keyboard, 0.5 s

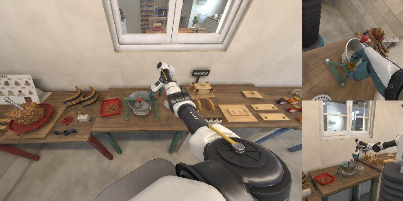R 39 572 578, 0 100 0, -89 0 -46, 36, tips 15 21 124, 24 72 125, 6 72 125, -10 40 66, -22 39 60. Base. Head -29 47. Camera 760, 0 73 69, 100 0 0

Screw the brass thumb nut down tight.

> a1 f1 s1 e1 x13 thumb 0 7 0 index 0 -7 0 middle 0 -8 0
